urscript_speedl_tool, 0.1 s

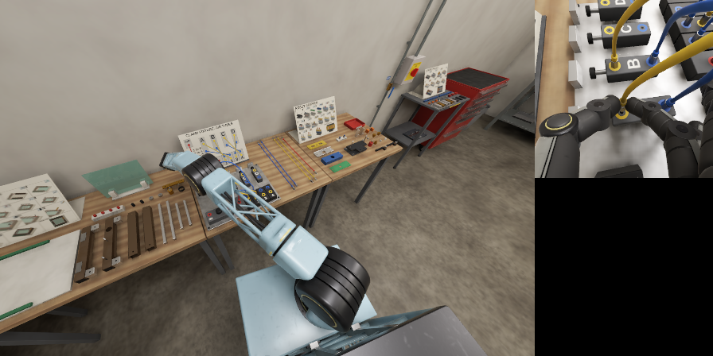R -335 870 759, 67 71 19, 28 -2 -96, 4, tips 0 -16 175, 30 101 174, 0 11 177, -30 101 174. Base. Head -17 49. Camera 1835, 0 75 66, 100 0 0

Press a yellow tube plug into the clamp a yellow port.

speedl(in_tool([-0.036, -0.002, 0.025, -0.04, 0.02, -0.03]), a=5)
rq_move(255)
set_thumb([0.000, 0.011, -0.013])
set_index([0.000, 0.000, 0.000])
set_middle([0.000, -0.018, -0.007])
set_ring([0.000, 0.012, -0.001])
set_base([0.000, 0.000, 0.00])
set_head([0.00, 0.00])
